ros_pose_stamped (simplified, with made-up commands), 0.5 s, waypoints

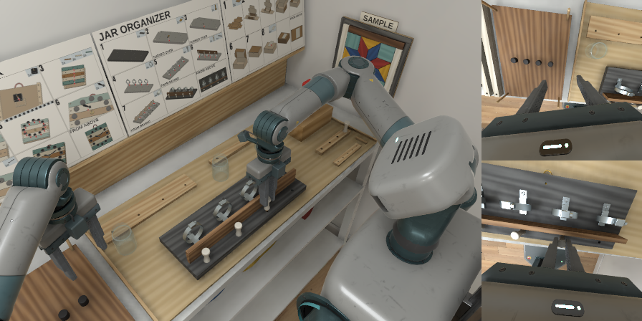R 448 -124 93, -3 0 -100, 0 -100 0, 19. L 564 356 185, 0 0 -100, 26 -97 0, 77. Base. Camera 13 413 887, 52 -51 -68, -70 -71 0
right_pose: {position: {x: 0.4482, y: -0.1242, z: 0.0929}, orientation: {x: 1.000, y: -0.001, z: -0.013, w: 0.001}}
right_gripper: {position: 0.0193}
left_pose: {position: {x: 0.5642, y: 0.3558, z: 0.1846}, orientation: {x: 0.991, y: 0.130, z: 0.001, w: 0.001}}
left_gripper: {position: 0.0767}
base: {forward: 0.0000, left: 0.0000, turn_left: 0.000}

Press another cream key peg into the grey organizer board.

right_pose: {position: {x: 0.4482, y: -0.1242, z: 0.0789}, orientation: {x: 1.000, y: -0.001, z: -0.012, w: 0.001}}
right_gripper: {position: 0.0003}
left_pose: {position: {x: 0.5640, y: 0.3555, z: 0.1847}, orientation: {x: 0.992, y: 0.123, z: 0.001, w: 0.000}}
